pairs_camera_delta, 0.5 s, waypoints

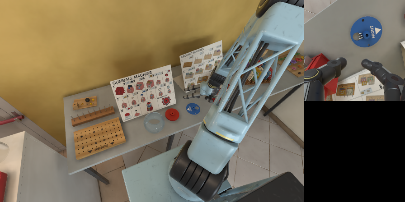R 355 -29 1034, -1 39 92, -99 -15 5, 32, tips 0 -29 176, 30 125 157, 0 26 178, -30 123 159. Base. Camera 921, 0 -60 -80

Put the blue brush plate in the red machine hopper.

position x=-42 y=+55 z=+12 rotation rx=+10.8 ry=-12.2 rz=-17.6 grip=-1 thumb thumb_x=+0 thumb_y=+1 thumb_z=+0 index index_x=+0 index_y=+0 index_z=+0 middle middle_x=+0 middle_y=+0 middle_z=+0 ring ring_x=+0 ring_y=+3 ring_z=-3 | base forward=+0 left=+0 turn_left=+0.0
